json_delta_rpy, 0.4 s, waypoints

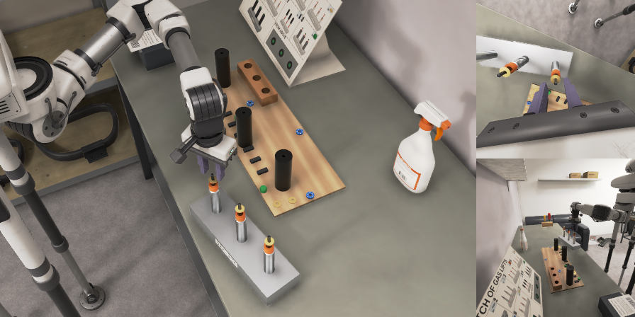R 552 -204 197, 0 1 -100, -57 82 1, 31. Base. Camera 318 -953 1209, 23 58 -78, 91 -42 -4

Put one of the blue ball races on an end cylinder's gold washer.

{"arm": {"position": {"x": 69.2, "y": 33.1, "z": 9.2}, "rotation": {"roll": 0.1, "pitch": 0.1, "yaw": 0.1}}}
